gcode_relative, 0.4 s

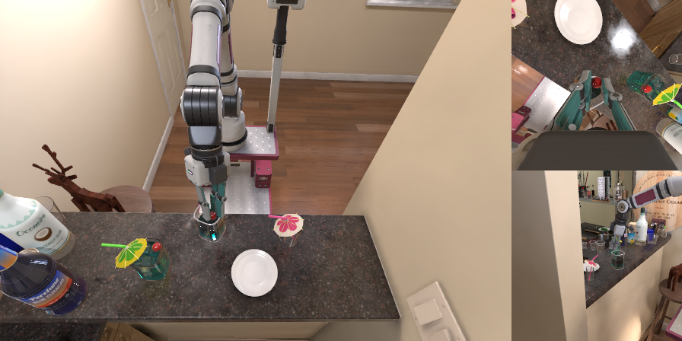R 733 4 142, 30 1 -96, 63 -76 19, 18. Camera 1053 86 634, -67 3 -74, 1 100 4

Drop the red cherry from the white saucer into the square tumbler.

G91 G1 X-20.8 Y-19.2 Z-13.9 A-1.6 B-0.2 C4.4 S12.6
